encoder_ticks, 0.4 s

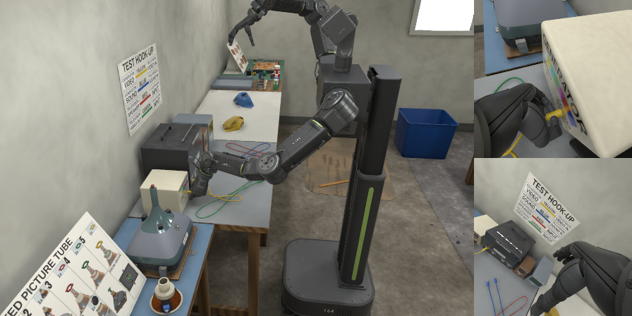R joints -11 141 44 100 120 -71 43, 465 -206 594, 0 0 -100, 100 0 0, 81, tips 13 -10 103, 18 89 104, 3 90 105, -11 90 102, -24 88 86. L joints 47 24 -60 67 29 -66 151, 644 167 40, 54 -48 -70, 1 -82 57, 1, tips 14 -30 90, 15 -48 92, 5 -38 53, -9 -36 47, -19 -35 43. Torso joints 741. Base. Camera 255 1407 911, 13 -87 -48, -99 -14 -1
1921,3649,2548,3185,3408,1242,2533,81,13,-10,103,18,89,104,3,90,105,-11,90,102,-24,88,86,2578,2321,1365,2806,2382,1297,3760,1,14,-30,90,15,-48,92,5,-38,53,-9,-36,47,-19,-35,43,741,0,0,2048

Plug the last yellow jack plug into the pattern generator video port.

1924,3647,2548,3188,3408,1241,2534,81,13,-10,103,18,89,104,3,90,105,-11,90,102,-24,88,86,2569,2333,1366,2837,2375,1287,3772,0,15,-38,86,17,-38,86,5,-38,53,-9,-36,47,-18,-35,43,741,0,0,2048
